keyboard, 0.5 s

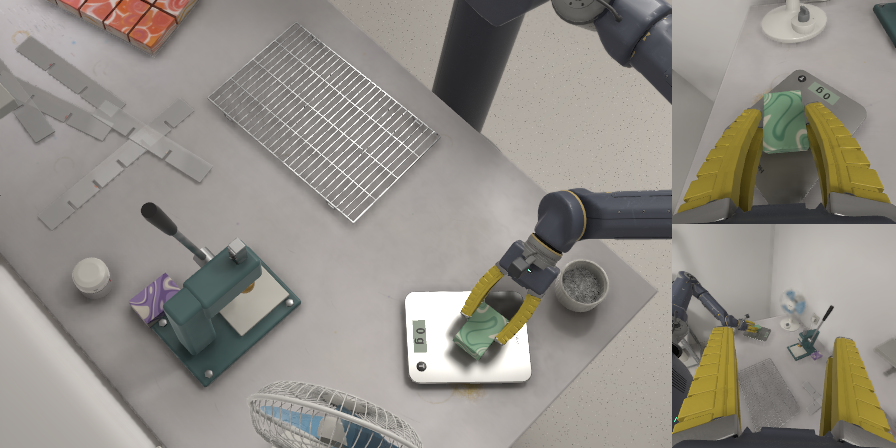R -44 840 1010, 22 28 -94, -97 -3 -23, 110. L 302 1417 426, -53 56 -63, -76 0 65, 53. Camera 1488, 3 92 40, 100 -3 0

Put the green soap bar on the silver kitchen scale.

L> f20 z35
